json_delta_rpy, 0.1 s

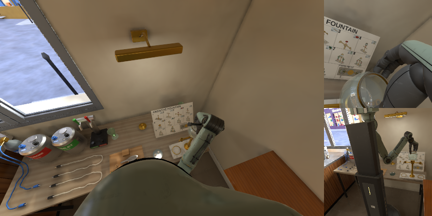R 392 -372 394, 0 0 -100, 85 -53 0, 72, tips 15 9 149, 32 99 150, 9 102 150, -13 51 68. Base. Head -18 50. Camera 104 -24 1042, 61 -20 -77, -31 -95 0

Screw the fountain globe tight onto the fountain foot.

{"arm": {"position": {"x": 0.4, "y": 0.2, "z": -0.1}, "rotation": {"roll": 0.1, "pitch": -0.1, "yaw": -4.1}, "grip": 0.50}}
